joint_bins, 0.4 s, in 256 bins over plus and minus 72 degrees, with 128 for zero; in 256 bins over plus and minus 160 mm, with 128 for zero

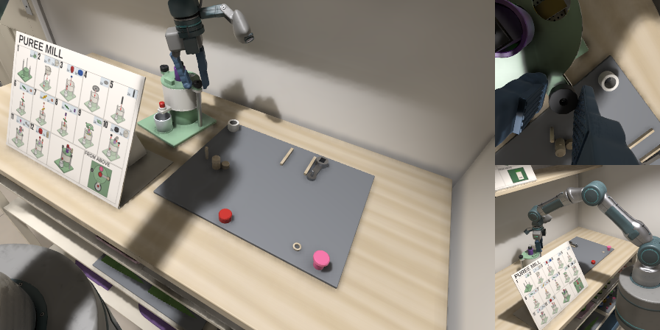R joints -18 45 76 -11 56 167, 685 169 159, 11 -14 -98, 59 -79 17, 30. Torso joints 234. Base. Camera 113 -322 546, 64 36 -68, 54 -84 6

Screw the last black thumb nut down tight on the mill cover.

130 125 133 134 118 69 87 128 128 128 128
